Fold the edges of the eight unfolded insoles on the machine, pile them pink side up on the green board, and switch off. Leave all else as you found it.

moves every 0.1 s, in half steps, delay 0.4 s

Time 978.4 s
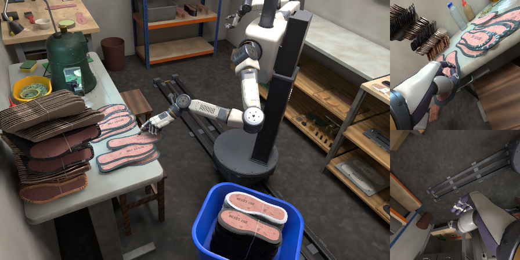C541 R574705803428531562524595480022t515528624i521565626m504565626r487565622l473567609e675650750 L468740517473595485583531546000t533422594i529390621m505460564r490462559l478463554e580702506

hold
hold
hold
hold
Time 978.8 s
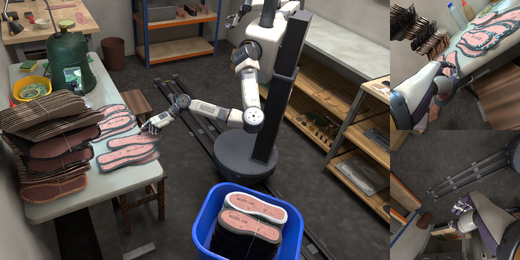C541 R574705803428531562524595480022t515528624i521565626m504565626r487565622l473567609e675650750 L468740517473595485583531546000t533422594i529390621m505460564r490462559l478463554e580702506

Li499502501
hold
hold
hold
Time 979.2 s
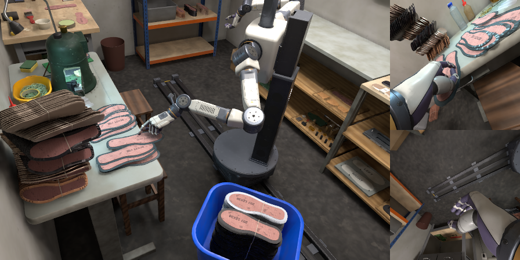C541 R574705803428531562524595480022t515528624i521565626m504565626r487565622l473567609e675650750 L468740517473595485583531546000t533422594i529390621m505460564r490462559l478463554e580702506

Li501500500
Lt500505506i499501500m500501503
Lt498524522i497502502m500502519r500505508l500500502
Lt490561532i496507504m499477551r499494542l502503524
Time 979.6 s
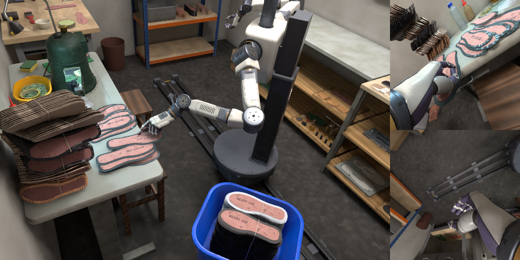C541 R574705803428531562524595480022t515528624i521565626m504565626r487565622l473567609e675650750 L468740517473595485584531545000t533422594i528390621m505460564r490462559l478463554e580702506

Lt487573523i495508504m499445556r496464561l498483549
Lt487565511i497504502m499436537r497435550l493445548
Lt492541498i497503501m499456510r499443521l492437524
Lt494520496i496503501m500471502l497452498
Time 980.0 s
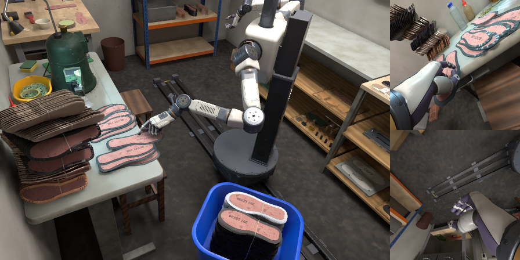C541 R574705803428531562524595480022t515528624i521565626m504565626r487565622l473567609e675650750 L468740517473595485583531545000t532434608i527389622m505463577r490466565l478463556e580702506

Li496501500m500475499r501488499l500482494
Li499499499m500478498r500489498l501493497
L497508497505498498500t499495501i500503501m500499500r499499498l501500500
L496472494514488503500t500483502i501512501m500515502r499509499l500506503
